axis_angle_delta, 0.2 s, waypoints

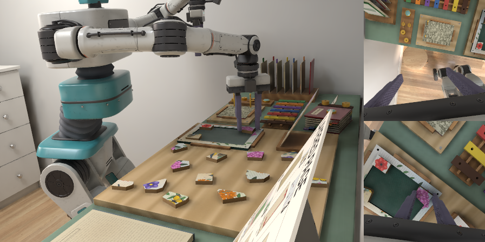R 553 -46 844, 0 0 -100, 98 18 0, 47. L 370 328 1054, 0 0 -100, 0 -100 0, 128. Base. Camera 518 -1116 1203, -16 94 -30, 99 15 -7

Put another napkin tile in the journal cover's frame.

right position: 0.0 0.0 -0.3; gripper: 3.7
left position: 0.0 0.0 0.0
